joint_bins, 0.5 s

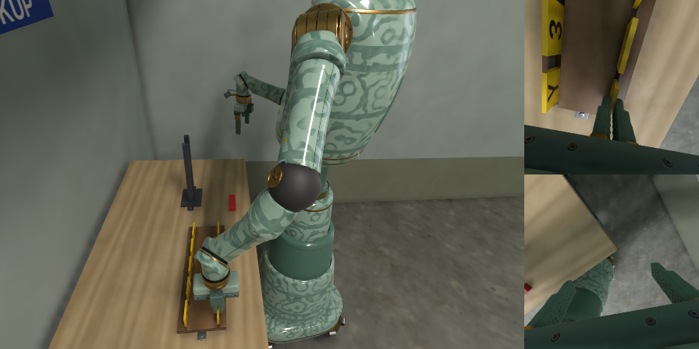R joints 7 -2 12 92 135 121 127, 373 -293 946, 0 0 -100, 0 -100 0, 110. L joints -11 55 -39 71 68 -42 -49, 164 497 806, -1 1 -100, -92 -39 0, 5. Torso joints 568. Base. Camera -42 914 1574, 20 -79 -58, -96 -28 5

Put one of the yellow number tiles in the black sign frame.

128 128 128 128 128 128 128 255 119 142 131 151 125 124 146 0 128 128 128 128
